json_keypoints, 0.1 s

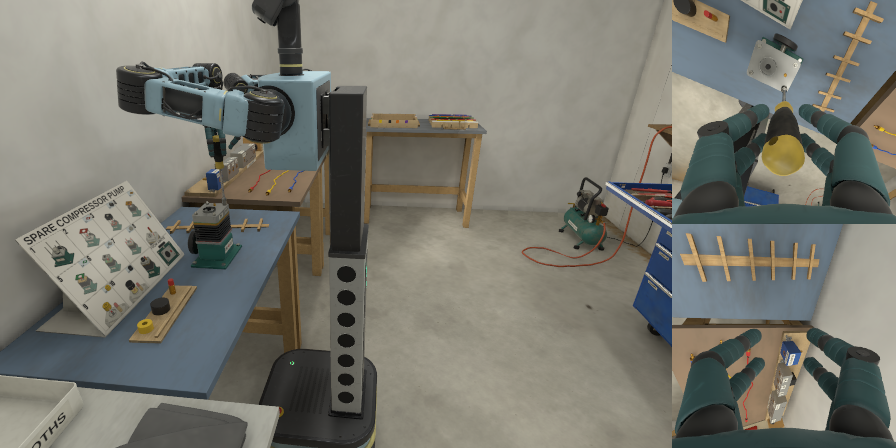R 404 -327 325, 36 -9 -93, 92 19 34, 46, tips 18 -31 131, 19 31 131, -19 31 131, -19 -31 131. L 316 -62 360, -1 0 -100, 43 -91 0, 30, tips 19 23 131, 19 -23 131, -19 -23 131, -19 22 131. Base. Camera -204 1111 667, 11 -90 -42, -99 -12 0
{"right": {"points": [360.6, -315.8, 435.9, 373.5, -333.4, 313.4, 434.4, -320.7, 335.8], "thumb": [18.3, -31.0, 131.0], "index": [18.6, 31.4, 131.1], "middle": [-18.6, 30.7, 130.9], "ring": [-18.6, -30.6, 131.1]}, "left": {"points": [316.4, -61.9, 479.6, 326.2, -84.3, 359.5, 305.0, -39.1, 359.7], "thumb": [19.1, 22.9, 130.8], "index": [18.6, -23.2, 131.2], "middle": [-18.6, -23.2, 130.6], "ring": [-18.6, 22.3, 130.8]}, "base": [0.0, 0.0, 0.000]}

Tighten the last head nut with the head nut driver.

{"right": {"points": [360.5, -315.7, 436.0, 373.3, -333.3, 313.5, 434.3, -320.6, 335.9], "thumb": [18.3, -31.3, 131.0], "index": [18.6, 31.2, 131.1], "middle": [-18.6, 31.5, 130.9], "ring": [-18.6, -31.5, 131.1]}, "left": {"points": [315.9, -61.2, 480.7, 337.3, -73.4, 360.7, 293.8, -48.9, 360.8], "thumb": [19.1, 23.8, 130.8], "index": [18.6, -23.1, 131.3], "middle": [-18.6, -23.0, 130.6], "ring": [-18.6, 22.8, 130.6]}, "base": [0.1, -0.1, 0.000]}
